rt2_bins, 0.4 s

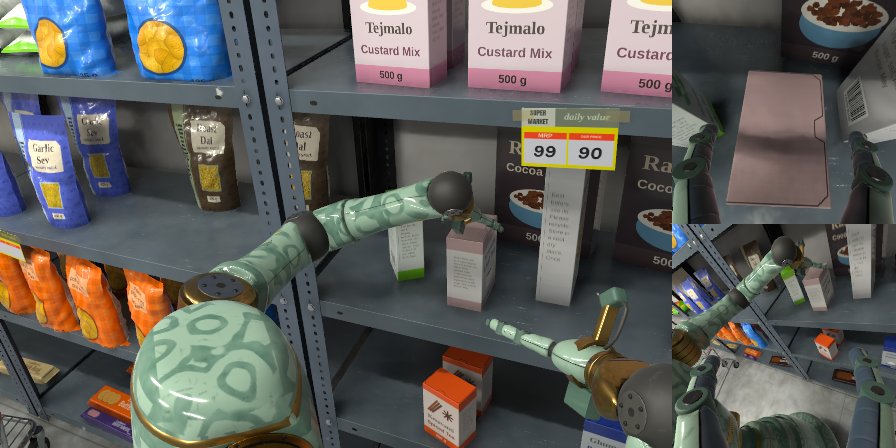R 345 -89 305, 9 93 -35, 90 -23 -37, 83, tips 0 -50 96, 0 49 97. L 516 338 159, 50 50 -71, 70 -71 0, 83, tips 0 50 96, 0 -49 97. Camera 53 -456 697, 23 84 -49, 94 -32 -10

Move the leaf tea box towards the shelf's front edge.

0 128 128 128 128 128 128 0 128 128 128 128 128 128 132 133 111 128 128 126 65 128 123 129 128 135 129
